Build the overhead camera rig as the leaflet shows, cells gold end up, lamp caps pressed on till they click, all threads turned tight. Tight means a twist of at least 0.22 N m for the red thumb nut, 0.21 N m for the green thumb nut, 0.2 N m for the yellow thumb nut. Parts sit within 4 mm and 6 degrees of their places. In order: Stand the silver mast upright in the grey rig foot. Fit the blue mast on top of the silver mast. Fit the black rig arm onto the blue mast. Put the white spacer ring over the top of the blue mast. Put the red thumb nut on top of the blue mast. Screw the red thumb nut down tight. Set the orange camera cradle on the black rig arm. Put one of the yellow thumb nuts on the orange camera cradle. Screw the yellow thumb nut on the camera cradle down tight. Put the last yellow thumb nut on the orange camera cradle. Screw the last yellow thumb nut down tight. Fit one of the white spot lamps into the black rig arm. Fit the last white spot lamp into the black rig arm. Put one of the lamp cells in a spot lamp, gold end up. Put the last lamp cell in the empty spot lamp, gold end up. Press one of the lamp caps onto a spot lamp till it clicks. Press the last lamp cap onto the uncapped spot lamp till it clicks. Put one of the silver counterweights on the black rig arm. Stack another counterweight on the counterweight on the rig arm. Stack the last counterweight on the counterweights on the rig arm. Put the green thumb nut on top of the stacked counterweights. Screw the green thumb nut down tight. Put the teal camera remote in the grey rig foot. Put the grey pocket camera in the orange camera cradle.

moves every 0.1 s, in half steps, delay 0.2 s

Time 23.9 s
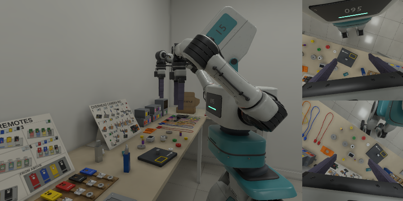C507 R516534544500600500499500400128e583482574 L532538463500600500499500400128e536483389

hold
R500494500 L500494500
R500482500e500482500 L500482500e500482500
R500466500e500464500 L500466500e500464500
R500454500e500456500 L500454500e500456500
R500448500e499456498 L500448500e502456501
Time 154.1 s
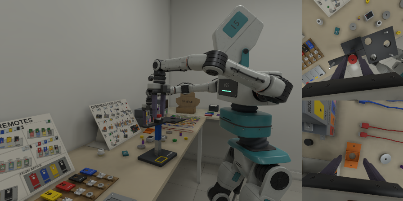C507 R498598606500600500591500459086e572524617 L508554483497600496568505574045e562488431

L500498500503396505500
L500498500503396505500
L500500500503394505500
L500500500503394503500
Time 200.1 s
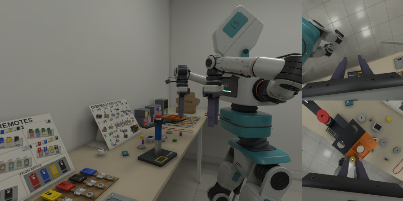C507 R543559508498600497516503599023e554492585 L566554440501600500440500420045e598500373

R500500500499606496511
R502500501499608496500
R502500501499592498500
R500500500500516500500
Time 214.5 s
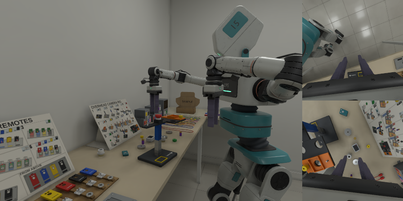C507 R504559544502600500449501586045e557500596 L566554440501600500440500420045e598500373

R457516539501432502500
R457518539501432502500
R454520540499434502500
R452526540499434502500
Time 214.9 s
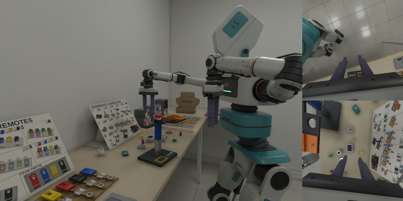C507 R494563553501600500413501549045e556503595 L566554440500600500440500420045e598500373

R454532540499440502500
R467544532502460501500
R480556517502482501500
R490578505
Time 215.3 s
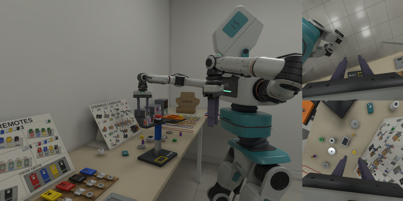C507 R484569562501600500400501506045e554507592 L566554440500600500440500420045e598500373

R498594501499498502500
R500592500
R500580500
R500554500
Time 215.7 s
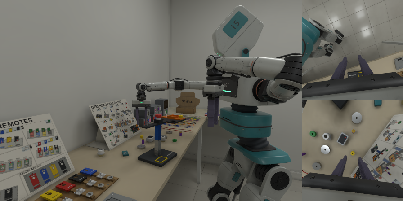C507 R483587563500600500400500500045e552515590 L566554440501600500440500420045e598500373

R500528500
hold
R500502500
hold
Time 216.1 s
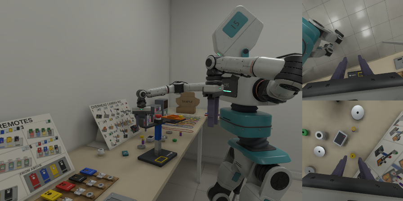C507 R483598564500600500400500501045e552521590 L566554440501600500440500420045e598500373

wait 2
R501520498
R501542498
R501548498
R500542500500502500460
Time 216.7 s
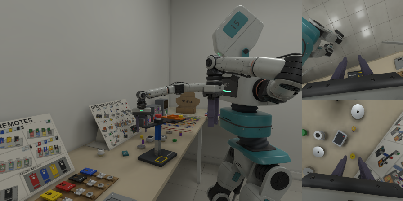C507 R483601563500600500400500501045e552522590 L566554440501600500440500420045e598500373

R500528500500502500460
R500514500500500500460
R500504500
R500502500500500500462
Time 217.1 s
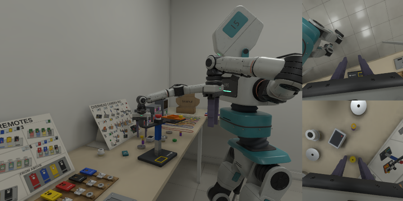C507 R483608563500600500400500502045e552526588 L566554440501600500440500420045e598500373

hold
hold
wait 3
R502480499
R506456495500496500500e500470513
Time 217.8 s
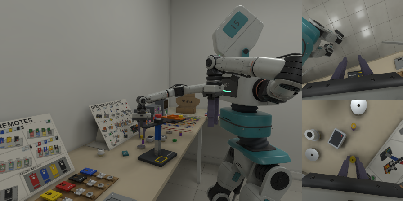C507 R483609563500600500400500501023e552526588 L566554440501600500440500420045e598500373

R515438484500486500500
R530432471500476500500
R535436467500468500500
R536442465500464500500
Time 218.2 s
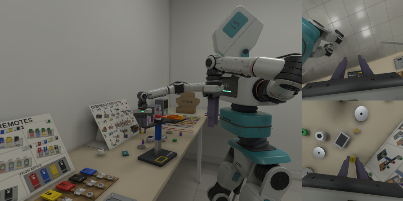C507 R485599560500600500400500494023e553521591 L566554440501600500440500420045e598500373

R536446465500464500500
R536448463500466500500
R539450462500464500500
R539450462500464500500
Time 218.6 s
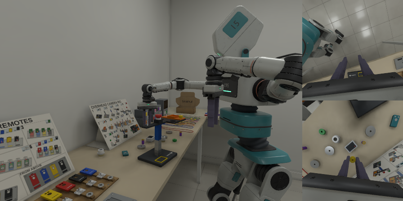C507 R493586553498600500405499468023e555514596 L566554440501600500440500420045e598500373

R539450462498464499500
R539450462498464499500
R538450464500466500500
R539450462501466498500
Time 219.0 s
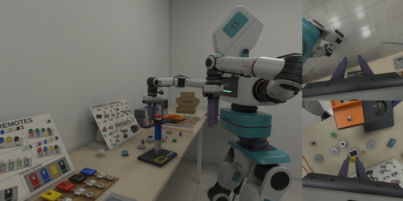C507 R502575544498600499418498443023e556509598 L566554440501600500440500420045e598500373

R539450460501464498500
R539452462498464499500
R539452462498464499500
R541454460500464500500
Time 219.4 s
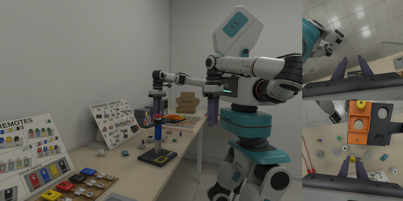C507 R510563536498600499437498423023e556505597 L566554440501600500440500420045e598500373

R542456456500468500500
R542462458498474499500
R533484468498484499500e498488491
R520508481500492500500e499494496
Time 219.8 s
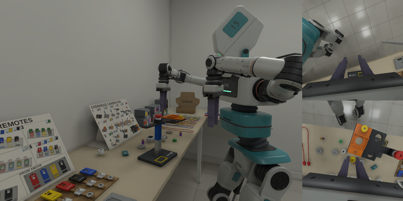C507 R519553526498600498458497409023e556500594 L566554440501600500440500420045e598500373

R509518490
R503516497
R500510500
R500504500
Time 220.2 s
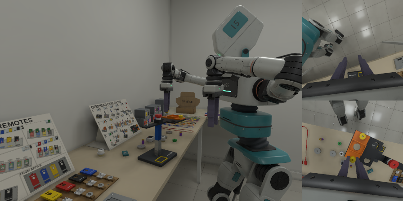C507 R523554523498600498464497407023e555499592 L566554440501600500440500420045e598500373

hold
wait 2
R499502502498500499500
R499506502
R499508502498500499500
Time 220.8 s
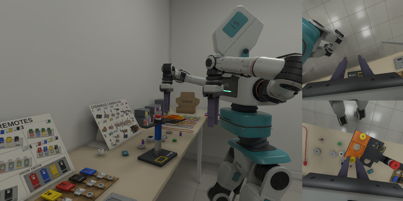C507 R523555523498600497464497407023e555499592 L566554440501600500440500420045e598500373

R500508500
R500508500
R498510499
R498510499
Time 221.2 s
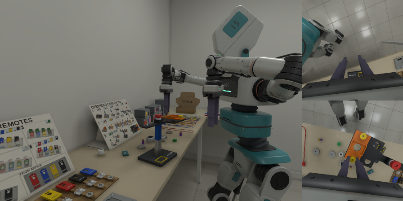C507 R523557523498600496464496407023e555500593 L566554440501600500440500420045e598500373

R500508500
R500506500
R500504500
hold
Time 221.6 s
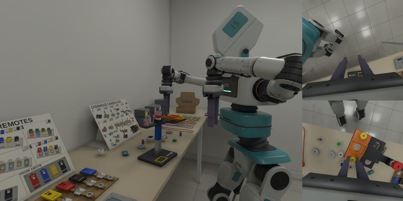C507 R523559523498600496464496407023e555501593 L566554440501600500440500420045e598500373

hold
R500500500
R500500500500508500500
R500500500501546498500
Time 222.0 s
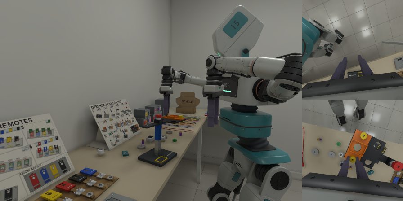C507 R523559523498600496464495407023e555502593 L566554440501600500440500420045e598500373

R500500500499584498500
R500500500499600496500
R499500502499604496500
R500500500499606496500e504486501
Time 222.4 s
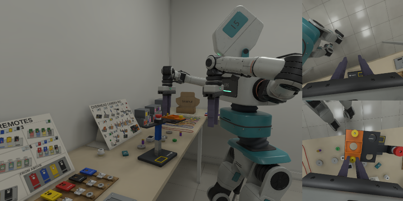C507 R523559523498600496428496431023e556501593 L566554440501600500440500420045e598500373

R500500500497606495500
R500500500497606495500
R500500500497606495500
R500500500497604495500e504484499
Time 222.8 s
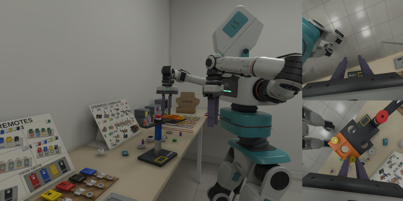C507 R523559523498600496400498504023e556499593 L566554440501600500440500420045e598500373

R500500500497604495500
R502500501497606495500
R500500500497606495500
R500500500497604495500
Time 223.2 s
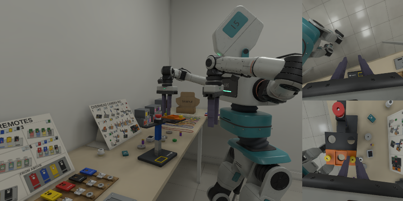C507 R523559523498600496433502575023e557496593 L566554440501600500440500420045e598500373

R500500500497604495500
R500500500497606495500e505480497
R500500500497606495500
R500498500499606498500
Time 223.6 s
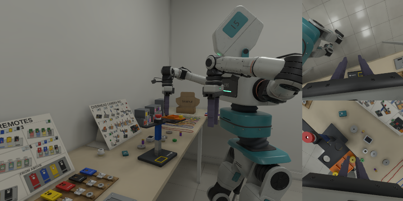C507 R523559523499600496507504600023e557494593 L566554440501600500440500420045e598500373

R500500500499606498500
R500500500499604498500
R500500500499606498511
R500500500499606496500
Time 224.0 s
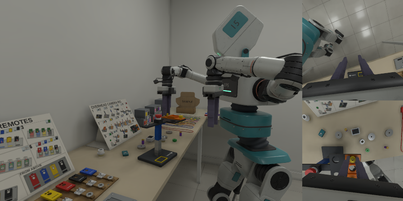C507 R523559523498600496577504563023e558490593 L566554440501600500440500420045e598500373

R500500500499590498500e507480496
R500500500500516500500
R500500500501438502500
R500500500501402502500
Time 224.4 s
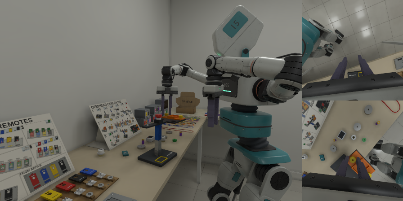C507 R523559523498600496600502502034e560487592 L566554440501600500440500420045e598500373

R500500500501396502500
R500500500501396504500
R500500500503396505500
R500500500503396505500e498508501
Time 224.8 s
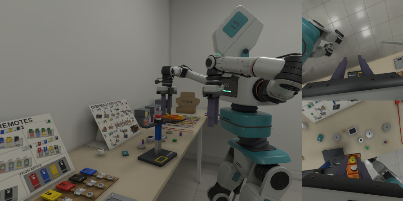C507 R523559523498600496574504567034e558490592 L566554440501600500440500420045e598500373

R500500500501396504500
R500500500501394504500
R500500500503394505500
R500500500503396505500
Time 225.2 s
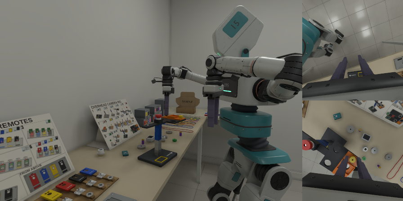C507 R523559523498600496503504600034e558493593 L566554440501600500440500420045e598500373

R500500500503396503500
R500500500503396503500e498506499
R500500500501396504500
R500500500501396504500
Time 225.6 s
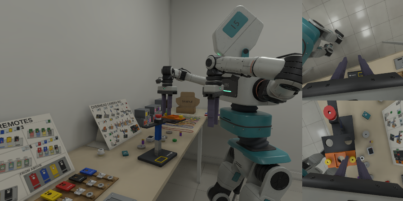C507 R523559523498600497431501572034e557496593 L566554440501600500440500420045e598500373

R500500500503396503500
R500500500503396503500
R500500500501396504500
R500500500501396504500e499506502
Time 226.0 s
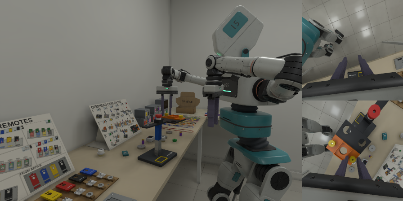C507 R523559523498600496400498501034e556498593 L566554440501600500440500420045e598500373

R500500500503396503500
R500500500503396503500
R500500500503396505466
R500500500501396504500
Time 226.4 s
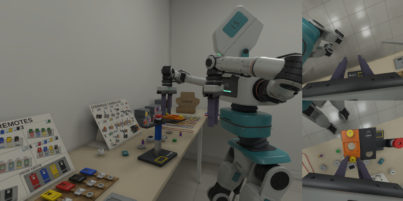C507 R523559523498600496430496429034e556500593 L566554440501600500440500420045e598500373

R500500500501410502500e499506502
R500500500500484500500
R500500500501562498500
R500500500499598496500
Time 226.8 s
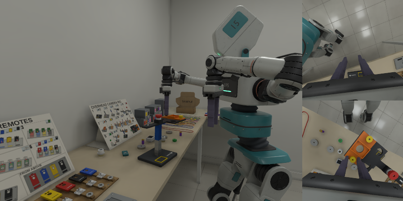C507 R523559523498600496488496401025e555503593 L566554440501600500440500420045e598500373

R500500500497606495500e504486501
R499502502497606495500
R500500500499606496500
R502500501499606496500
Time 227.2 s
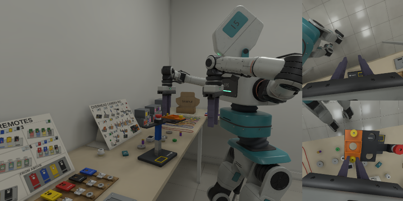C507 R523559523498600496425496434024e556501593 L566554440501600500440500420045e598500373

R502500501499604496500
R500502500497604495500e502488499
R500500500497606495500
R500500500497606495500
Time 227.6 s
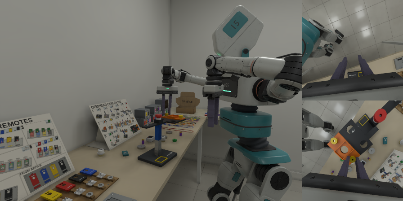C507 R523559523498600496400498508024e556499593 L566554440501600500440500420045e598500373

R500500500497604495500
R500500500497604495500e504484499
R500500500497606495500
R500500500497606495500
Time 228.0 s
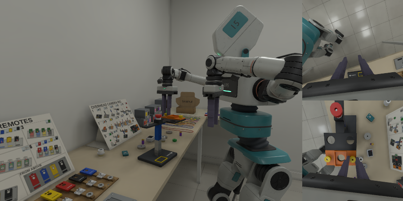C507 R523559523498600496436501577024e557496593 L566554440501600500440500420045e598500373

R501500498497606495500
R501500498497606497500
R500500500497604497500
R500498500497604497500e506482500
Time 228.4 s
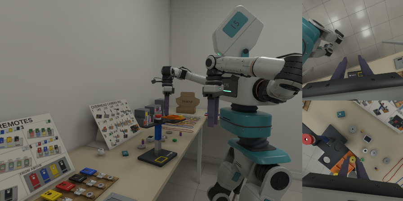C507 R523559523498600497512504599024e557493593 L566554440501600500440500420045e598500373

R500498500497606497500
R500498500497606497500
R500498500497606497510
R500498500497604497500e507480496
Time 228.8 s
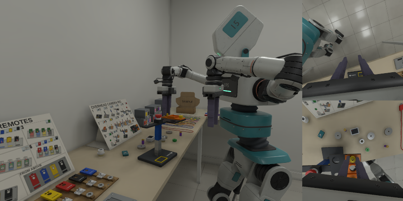C507 R523559523498600496585503552024e559489592 L566554440501600500440500420045e598500373

R500500500499598498500
R500500500499562498500
hold
hold
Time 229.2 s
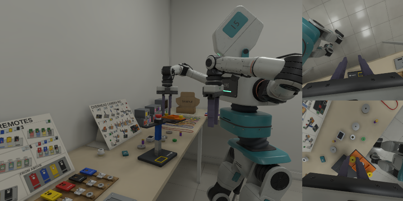C507 R523559523498600496600502491033e560486592 L566554440501600500440500420045e598500373

hold
hold
hold
R500500500501456502500
R500500500501412504500
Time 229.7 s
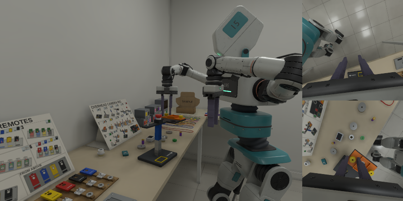C507 R523559523498600496599501488034e560486592 L566554440501600500440500420045e598500373

R500500500503396505500
R500500500503394505500
R500500500503394503500
R500500500503396503500e498508501
